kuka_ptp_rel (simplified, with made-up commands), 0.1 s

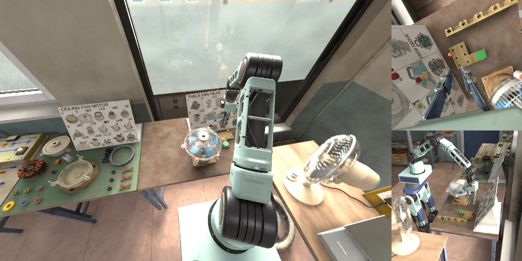R joints 22 53 4 77 -4 51 -98, 595 -194 146, -1 0 -100, -99 15 1, 28. Torso joints 455. Base. Camera -3 121 788, 65 -12 -75, -18 -98 0

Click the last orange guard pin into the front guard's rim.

PTP_REL {A1 0.49, A2 2.64, A3 -0.05, A4 -2.17, A5 -0.74, A6 -0.10, A7 -1.84}
